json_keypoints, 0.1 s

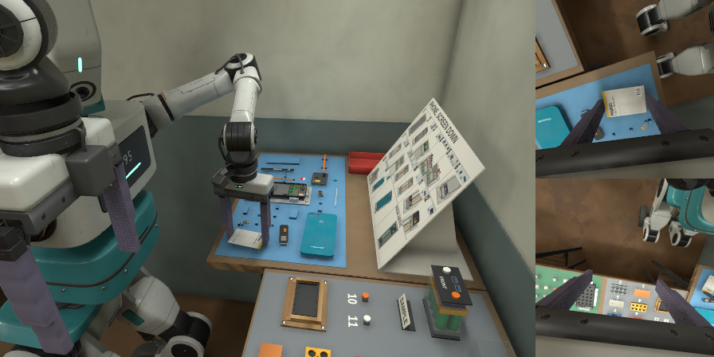R 292 -330 285, 0 0 -100, 0 100 0, 128. L 358 98 21, 0 0 -100, -98 20 0, 82. Base. Camera 522 -582 568, -14 86 -49, 99 14 -3
{"right": {"points": [292.1, -330.4, 405.3, 292.0, -404.3, 285.3, 292.2, -256.3, 285.4]}, "left": {"points": [357.1, 97.5, 140.9, 307.4, 107.9, 20.8, 407.6, 87.8, 21.0]}, "base": [0.0, 0.0, 0.000]}

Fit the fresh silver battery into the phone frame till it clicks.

{"left": {"points": [357.1, 97.4, 142.9, 308.8, 107.5, 22.8, 406.2, 88.1, 23.0]}}
